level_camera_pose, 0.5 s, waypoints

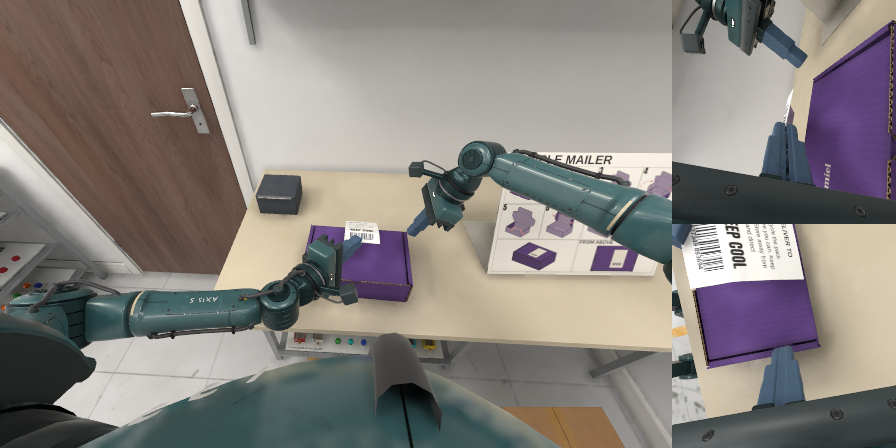R 180 451 417, -38 92 4, 9 -1 100, 0. L 40 431 361, 63 16 76, -3 98 -18, 0. Base. Head 11 46. Camera 582, 0 72 69, 100 0 0
R545613354462592504509499600000 L510608340563516576497598482000 B500500500 E500500

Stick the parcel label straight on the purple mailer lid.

R545613354462592504508499600000 L516609337563517576497598481000 E500499
